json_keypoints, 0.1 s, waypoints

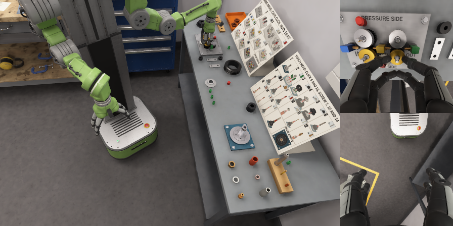R 430 -159 974, 0 0 -100, 0 100 0, 126, tips 18 -74 147, 18 74 147, -18 74 147, -18 -74 147. L 126 624 861, -2 -3 -100, 89 -45 0, 21, tips 18 19 146, 18 -19 146, -18 -4 142, -18 7 143. Base. Camera 950 -231 1761, -45 32 -83, 56 83 2
{"right": {"points": [430.4, -159.5, 1094.1, 430.1, -232.3, 974.0, 429.9, -86.2, 974.3], "thumb": [18.4, -73.8, 146.7], "index": [18.4, 73.7, 146.7], "middle": [-18.4, 73.7, 146.7], "ring": [-18.4, -73.7, 146.7]}, "left": {"points": [127.8, 627.3, 980.7, 144.0, 614.2, 860.7, 107.3, 632.9, 860.8], "thumb": [18.1, 18.6, 145.8], "index": [18.4, -18.6, 146.1], "middle": [-18.4, -4.2, 142.3], "ring": [-18.4, 6.8, 142.7]}, "base": [0.0, 0.0, 0.000]}

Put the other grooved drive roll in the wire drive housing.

{"right": {"points": [430.3, -159.8, 1094.2, 429.7, -232.4, 973.9, 430.5, -86.3, 974.4], "index": [18.4, 73.6, 146.7], "middle": [-18.4, 73.6, 146.7], "ring": [-18.4, -73.6, 146.7]}, "left": {"points": [127.2, 627.8, 976.7, 137.5, 617.3, 856.8, 113.8, 629.7, 856.7], "thumb": [18.4, 4.7, 140.2], "index": [18.4, 3.5, 136.2], "middle": [-18.4, 7.6, 135.6], "ring": [-18.4, -4.9, 136.8]}, "base": [0.3, 0.8, 0.000]}
